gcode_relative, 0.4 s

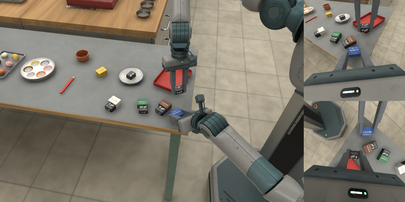R 311 -434 72, 5 13 -99, 92 -38 0, 37. L 386 -359 36, -17 -76 -63, -98 22 0, 44. Camera 880 86 843, -42 -52 -74, -77 63 0

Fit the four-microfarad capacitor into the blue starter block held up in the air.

T1 G91 G1 X15.9 Y-4.8 Z5.8 A0.5 B0.0 C-16.7 S26.7
T2 G91 G1 X1.9 Y-2.1 Z16.0 A0.3 B0.3 C3.1 S34.0
